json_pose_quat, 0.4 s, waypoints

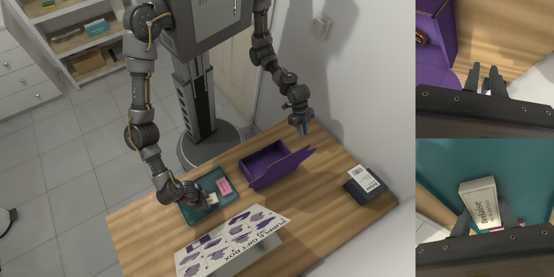R 479 -371 759, 9 29 -95, -95 31 0, 48. L 539 174 859, 50 -8 -86, 17 99 1, 20. Base. Camera 778 -505 1851, -44 27 -86, 61 79 -6
{"right": {"position": [0.479, -0.371, 0.759], "rotation": [0.126, -0.579, 0.800, 0.092], "gripper": 0.048}, "left": {"position": [0.539, 0.174, 0.859], "rotation": [0.259, 0.081, 0.962, -0.019], "gripper": 0.020}, "base": [0.000, 0.000, 0.000]}

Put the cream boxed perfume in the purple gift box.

{"right": {"position": [0.479, -0.364, 0.801], "rotation": [0.128, -0.578, 0.800, 0.095], "gripper": 0.044}, "left": {"position": [0.538, 0.174, 0.859]}}
